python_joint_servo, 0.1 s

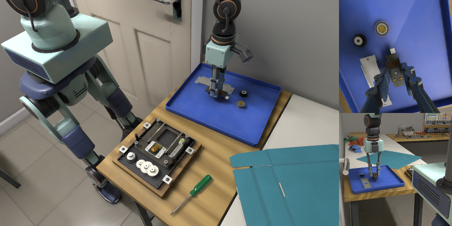R joints -28 45 -5 99 5 36 20, 501 209 52, 0 0 -100, 1 -100 0, 27. Torso joints 388. Base. Camera 701 -335 585, -39 52 -75, 84 54 -6
arm.servo_j([-0.481, 0.787, -0.082, 1.720, 0.089, 0.636, 0.342])
arm.gripper.move(0.027)
torso.move(0.388)
base.move(0.000, 0.000, 0.000)

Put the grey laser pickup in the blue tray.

arm.servo_j([-0.479, 0.822, -0.074, 1.715, 0.095, 0.598, 0.343])
arm.gripper.move(0.000)
